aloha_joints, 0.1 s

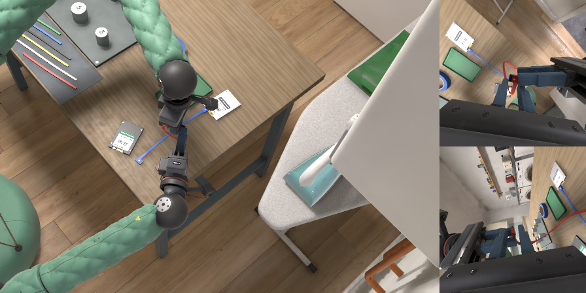R joints 75 -19 -63 61 -43 58 -158, 616 586 225, -60 80 -1, 1 0 -100, 24. L joints 2 115 6 110 116 -89 43, 587 592 234, 0 -1 -100, 37 -93 1, 20. Torso joints 477. Camera 1053 127 1438, -26 37 -89, 72 69 8
[0.040, 2.014, 0.109, 1.920, 2.033, -1.545, 0.743, 0.18, 1.301, -0.339, -1.104, 1.067, -0.750, 1.005, -2.754, 0.22, 0.477]

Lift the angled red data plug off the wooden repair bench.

[0.040, 2.014, 0.109, 1.920, 2.033, -1.545, 0.743, 0.00, 1.301, -0.345, -1.106, 1.066, -0.752, 1.000, -2.753, 0.22, 0.477]
